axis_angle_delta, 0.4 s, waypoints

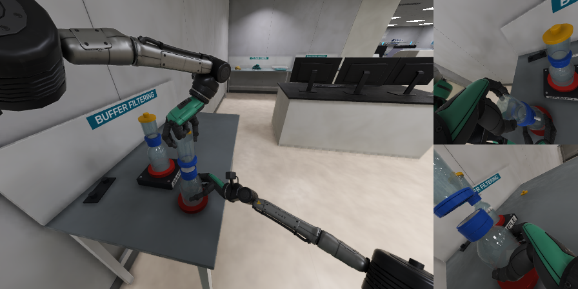R 519 148 73, -22 91 -34, 97 24 0, 78, tips 15 1 124, 21 93 125, 4 94 125, -13 94 122, -27 89 109. L 519 154 297, 0 1 -100, 53 -85 -1, 50, tips 15 -11 124, 24 -75 125, 6 -76 125, -10 -43 56, -22 -42 51. Base. Camera 149 9 533, 83 9 -55, 10 -99 -1

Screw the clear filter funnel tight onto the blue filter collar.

right position: 0.0 0.0 0.0; rotation: 0.18 0.98 -0.04 0.1; gripper: 6.3; thumb: 0.1 2.9 -0.2; index: -0.1 -1.7 0.1; middle: 0.0 -0.9 0.0; ring: 0.0 -0.4 0.0; little: 0.0 0.2 0.0
left position: -0.2 0.0 -2.6; gripper: 3.5; thumb: 0.3 -3.0 -0.6; index: -0.1 1.5 -0.3; middle: 0.0 1.5 -0.4; ring: 0.0 0.0 0.0; little: 0.0 0.0 0.0
base: 0.0 0.0 0.0
